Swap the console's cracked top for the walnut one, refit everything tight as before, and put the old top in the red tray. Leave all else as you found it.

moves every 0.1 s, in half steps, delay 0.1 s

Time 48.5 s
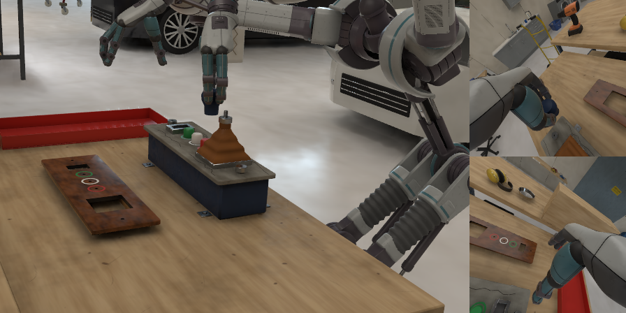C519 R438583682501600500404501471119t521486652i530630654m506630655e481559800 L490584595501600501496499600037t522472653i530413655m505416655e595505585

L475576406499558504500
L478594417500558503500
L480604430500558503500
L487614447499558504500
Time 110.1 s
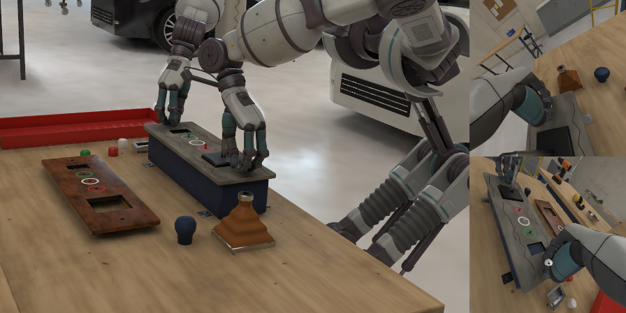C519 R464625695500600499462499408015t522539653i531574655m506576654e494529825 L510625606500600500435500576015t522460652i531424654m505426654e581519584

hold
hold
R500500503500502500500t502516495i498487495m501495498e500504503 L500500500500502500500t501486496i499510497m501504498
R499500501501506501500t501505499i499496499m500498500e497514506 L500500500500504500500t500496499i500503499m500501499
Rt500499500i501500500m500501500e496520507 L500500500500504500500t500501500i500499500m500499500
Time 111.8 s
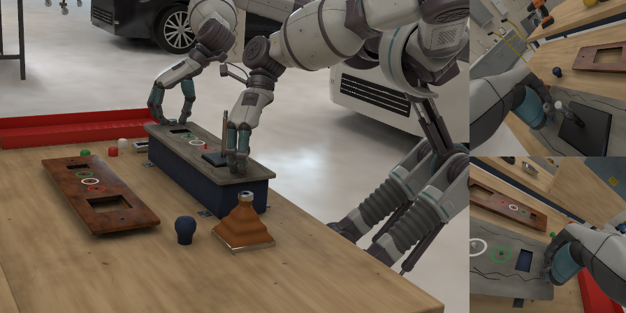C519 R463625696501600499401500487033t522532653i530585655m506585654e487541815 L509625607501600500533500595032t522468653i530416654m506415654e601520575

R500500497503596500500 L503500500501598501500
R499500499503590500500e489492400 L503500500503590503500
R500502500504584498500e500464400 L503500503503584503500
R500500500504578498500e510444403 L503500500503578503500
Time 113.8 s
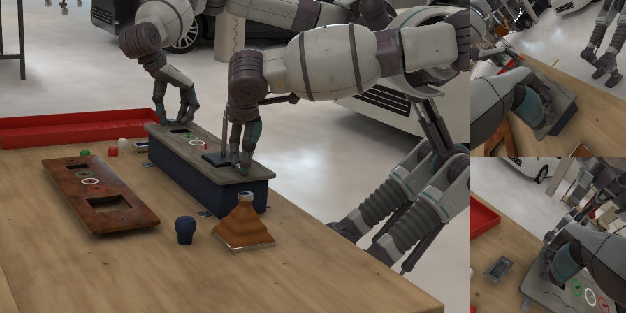C519 R463625696499600501593500537032t522532653i530585655m506585654e482545779 L511625606499600501491500400033t522469653i530415654m506415654e610541567

R500500503496608499500e502500595 L497498500497608497500
R500500503496608499500 L497498500497608497500
R501498501496608499500 L499500499496608496500e407472539
R503498500496608502500 L497500500496608496500
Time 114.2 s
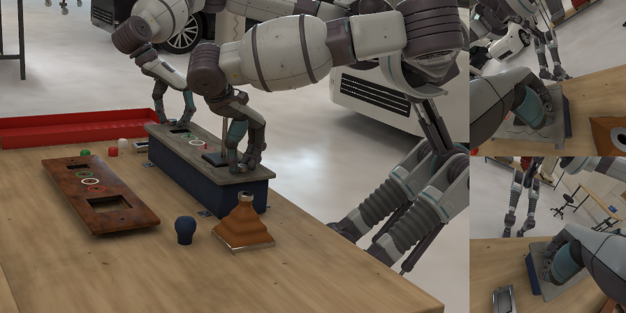C519 R463625696500600502594501467032t522532653i530585655m506585654e482544793 L510625605498600501428499431033t522469653i530415654m506415654e594538571

R501498501496608502500 L497498500496608496500
R504498501494582500500 L500498500497584497500
R503498500494538500500 L500498500497540497500
R501500499496510502500
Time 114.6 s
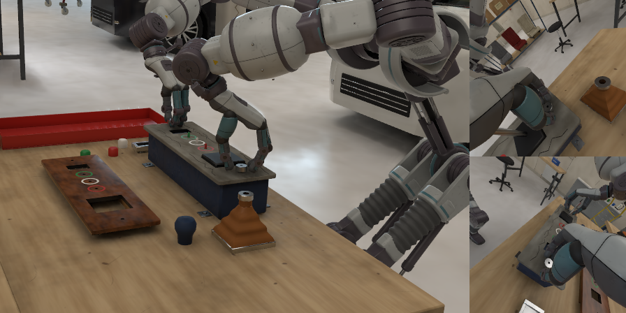C519 R463624696501600501552500415032t522532653i530584655m506585654e487537814 L510624606500600501400500492033t522469653i530415654m506415654e581533578

hold
L499502499
hold
Rt499501500i500498500m500499500 Li500501500m500501500
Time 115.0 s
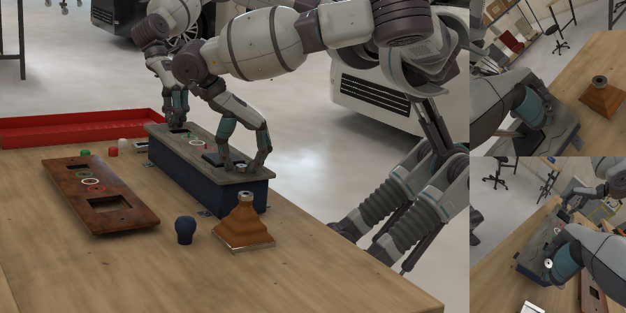C519 R463625696500600500551500414032t522532653i530584655m506585654e488537815 L510625605500600500400500492033t522469653i530415654m506415654e581533578

R501500499500496500500t499505500i500495500m500496500 L500500500500498500500t500497500i500504500m500504500
R501502499500494500500i500495500m500496500 L500500500500496500500i500504500m500504500
R499502499500496500500t500504500i500495500m500496500 L500500500500496500500i500504500m500504500
R499500501500498500500t500499500i500495500m500496500 L500500500t500497500i500504500m500504500
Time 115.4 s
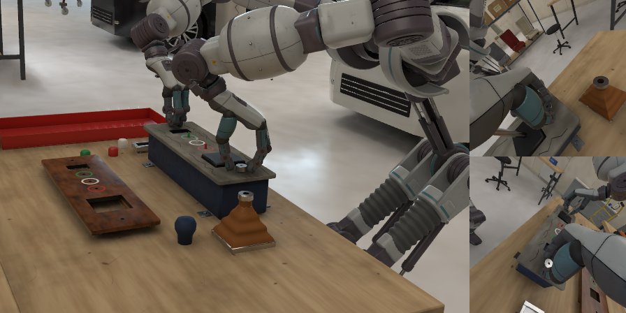C519 R463625696500600500554500416024t521536653i530580655m506581654e487538815 L510625605500600500400500490027t522466653i530419654m506419654e581533578

R500498500500498500500t500499500i500495500m500496500 L500500500500498500500i500504500m500504500
Ri500499500m500495500 Li499500500m500505500
R500500500500498500500i500500499m500495500 L500500500500498500500t499497501i500499500m500505500
R499500501500490500500m500495500 L500500500500490500500t500502500m500505500
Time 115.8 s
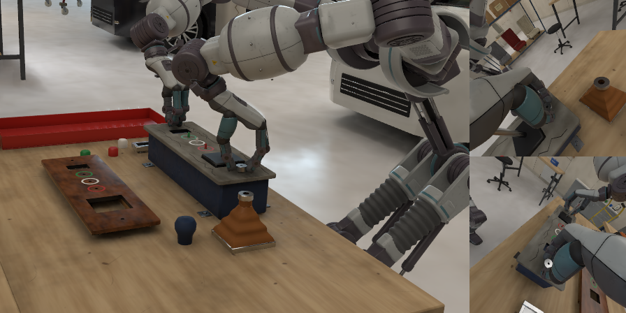C519 R463625696500600500555500416021t521535653i530577655m506575655e487538814 L510625605500600500401500489021t522464653i530421655m505425655e581533578

R499500501501454501500t501506499i500495499m500499499 L500500500499454501500t500498499i500503499m500500499
R499502501501414501500t501515497i500489498m500497498e476528423 L501502499501414501500t501490497i500508498m501502498
R497504500503396500500t502522493i500483495m501494496 L503502497501396501500t502482495i500513496m501505497
R497502497503392500500t502521493i499484494m501492496 L503502497501392501500t502479494i500514496m500507498
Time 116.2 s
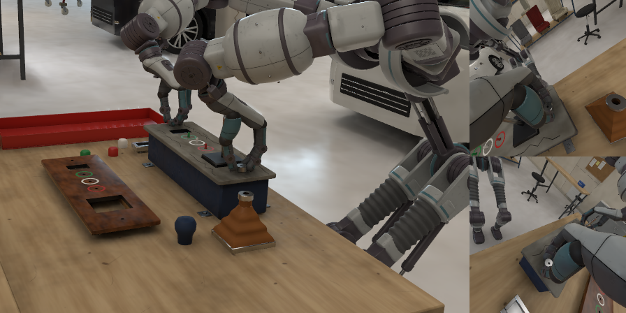C519 R463625696499600499590500457015t522539653i530575655m505575654e483544801 L510625606500600499420500440017t521462652i530424654m506425654e588536574

R500500497503392500500t501521493i499484494m501491497 L501500501501390501500i499512496m500507497
R500500497504392501500e493502393 L501500501503390503500t504481494i499512496m500508497
R500500497504392501500m500493497 L501500501503392503500t504480494m501507498
R500500497504392501500e507478419 L503500503503392503500m501506498
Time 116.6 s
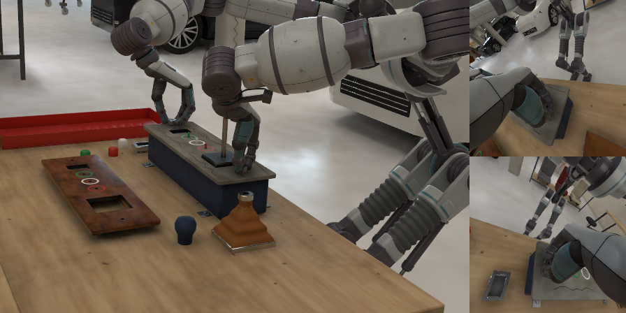C519 R463625696500600498593500536015t523539653i531574654m506574654e481546781 L510625606501600499489499401015t521461652i530425654m505427654e607539567

R501500499504398501500e513456427 L503500503503396503500
R503500497504404504500 L501500501502402504500
R503500497503414503500 L500500503502414504500
R503498500503426503500 L500500503502426504500
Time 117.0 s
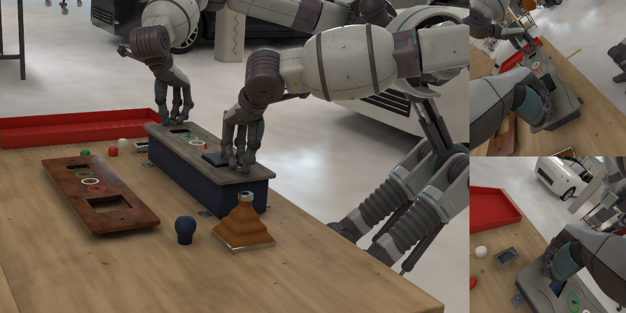C519 R462625696501600499547500588014t524539653i531574654m505573653e483539771 L510625606501600499558499419015t521461652i531425654m506427654e628542564

R503500500501432501500 L500500503500432503500
R503500500501436501500t498522493m501494498 L500500503500436503500
R503498500501442501500 L500500503500442503500
R503500500500446503500 L500500503500446503500e520472508
